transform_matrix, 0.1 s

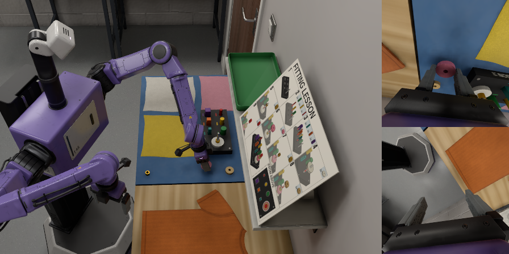R 390 -230 251, -1 0 -100, 100 0 -1, 94. L 569 191 35, 26 12 -96, -42 91 0, 45. Base. Camera 851 -734 1367, -24 61 -75, 93 38 2
right matrix: 0.001 1.000 -0.008 0.390 1.000 -0.001 -0.001 -0.230 -0.001 -0.008 -1.000 0.251; gripper: 0.094
left matrix: -0.869 -0.423 0.256 0.569 -0.406 0.906 0.120 0.191 -0.283 0.000 -0.959 0.035; gripper: 0.045
base: 0.000 0.000 0.000

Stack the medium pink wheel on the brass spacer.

right matrix: 0.001 1.000 -0.007 0.390 1.000 -0.001 -0.001 -0.230 -0.001 -0.007 -1.000 0.251
left matrix: -0.869 -0.424 0.255 0.569 -0.406 0.906 0.120 0.207 -0.281 0.001 -0.960 0.064; gripper: 0.035
